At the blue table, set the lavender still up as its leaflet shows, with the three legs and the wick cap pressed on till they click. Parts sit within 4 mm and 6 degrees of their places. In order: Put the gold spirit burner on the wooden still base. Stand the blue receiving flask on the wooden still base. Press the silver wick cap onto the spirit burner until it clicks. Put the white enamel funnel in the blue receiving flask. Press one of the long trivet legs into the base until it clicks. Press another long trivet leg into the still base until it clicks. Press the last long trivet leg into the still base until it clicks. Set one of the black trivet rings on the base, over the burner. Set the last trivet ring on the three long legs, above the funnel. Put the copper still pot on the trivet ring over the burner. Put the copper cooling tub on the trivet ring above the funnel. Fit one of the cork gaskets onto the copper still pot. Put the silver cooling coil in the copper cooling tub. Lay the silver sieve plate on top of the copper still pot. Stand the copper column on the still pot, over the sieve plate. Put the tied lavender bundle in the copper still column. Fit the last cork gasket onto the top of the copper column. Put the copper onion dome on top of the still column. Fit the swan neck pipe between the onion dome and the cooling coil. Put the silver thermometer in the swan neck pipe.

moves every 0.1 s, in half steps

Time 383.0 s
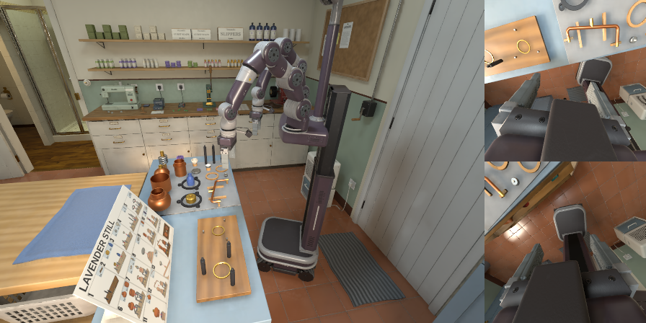C529 R522621568500600500524500597094e554505587 L484621468500600500525500597094e523510491

R504498502 L504498502
B500502504
B501506514
B503511528
B504517542
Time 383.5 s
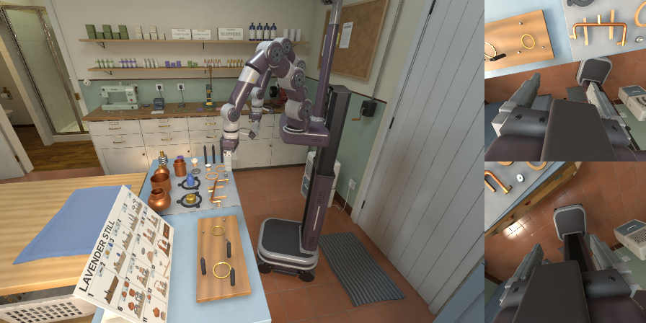C529 R521621562500600500519500598094e551505583 L488620460500600500519500598094e525510486

B505522554
R500500496 L500500496 B505526563
B505529571
B506531576
B506531577
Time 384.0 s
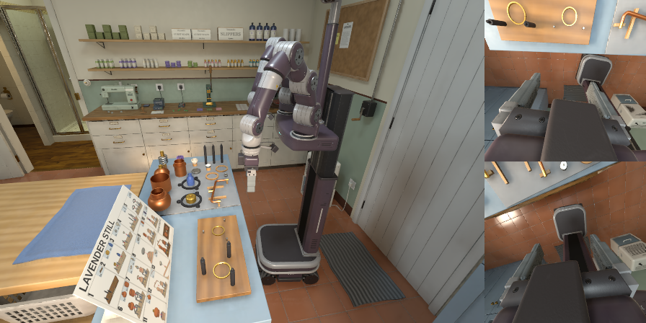C529 R516621530500600500494500600094e542505560 L510621423500600500495500600094e538510459

B506531576
R501498504 B505530572
B505527565
B504522556
B504517544
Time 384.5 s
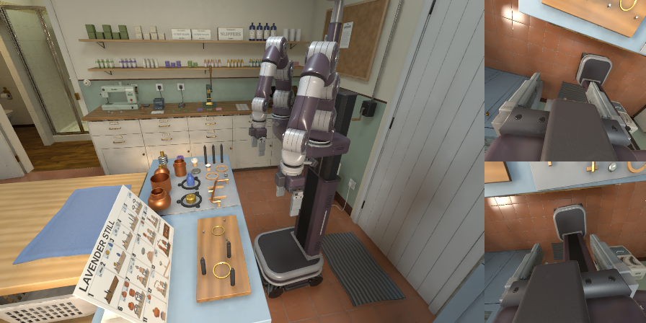C529 R520621499500600501471499596094e537505534 L539621394500600501471499596094e559509435

B503512531
B502507516
B502503508
B504503512
B508506524
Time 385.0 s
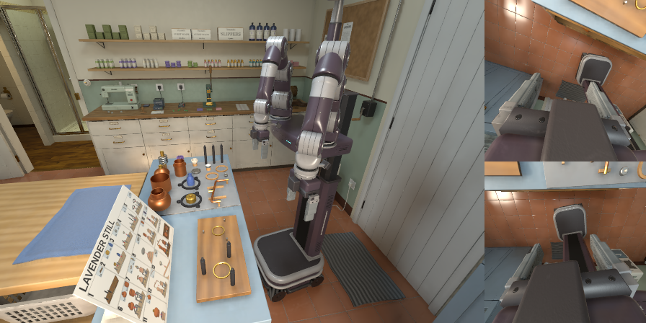C529 R521621493500600500465500594094e537505526 L547620389500600500465500594094e565509430

B512510537
B515514549
B518517559
B521519567
B523520573
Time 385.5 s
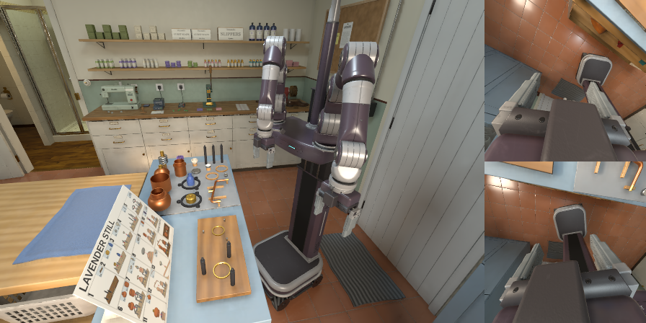C529 R524621469500600500447500585094e533505507 L570621372500600501447500585094e579510417

B524522577
B525523580
B525523580
B524522578
B523521574
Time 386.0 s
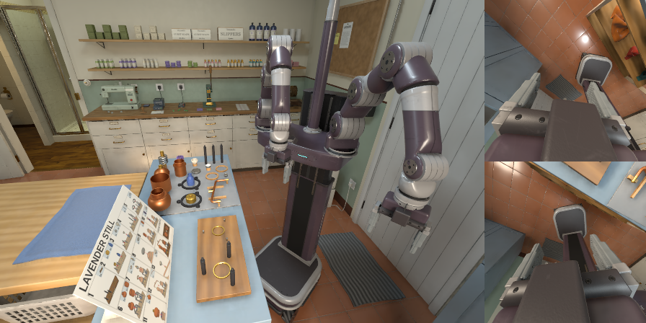C529 R535621438500600501425500566094e533505477 L606621358500600501425500567094e602510404

B521519568
B519517559
B515514549
B512510538
B508507526
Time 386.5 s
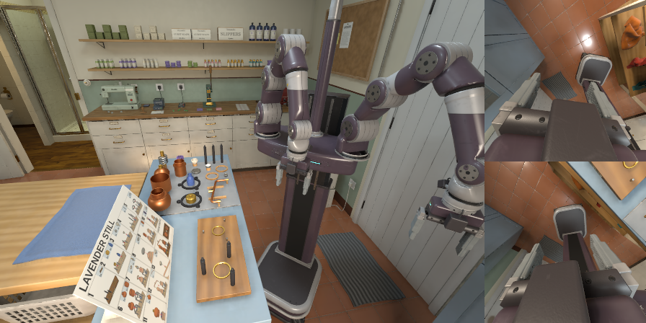C529 R547621420500600501414499551094e538505457 L632621355500600501414499552094e620509399

B504504513
hold
hold
hold
hold
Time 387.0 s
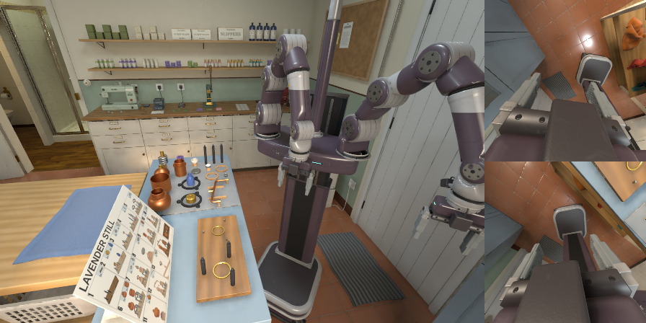C529 R548621420500600500414500550094e539505455 L634620355500600500414500551094e623509399

hold
hold
hold
hold
E497500
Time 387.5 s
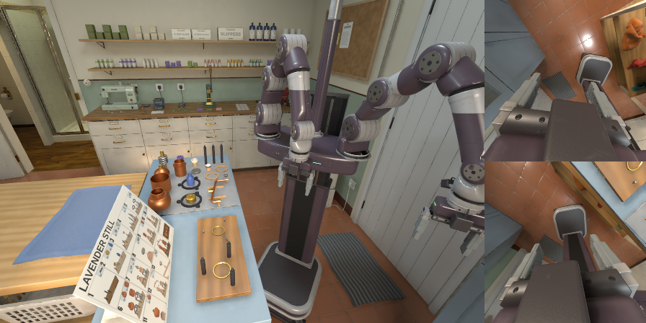C529 R548621419500600500414500550094e539505455 L634620355500600501414500551094e623510399

E482499
E456498
E423496
E392494
E366493
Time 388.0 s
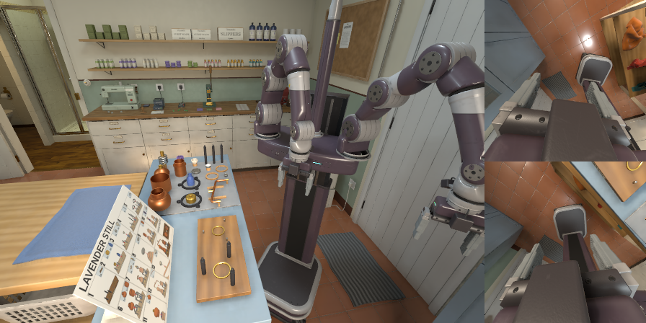C529 R548621419500600500414500550094e539505454 L634621355500600501414500551094e623510399

E348492
E339491
E340491
E352492
E372494
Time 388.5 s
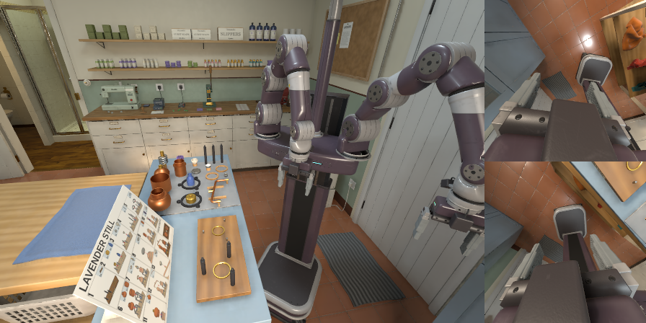C529 R548621419500600500414500550094e539505454 L634620355500600501414500551094e623510399

E400495
E435497
hold
hold
hold
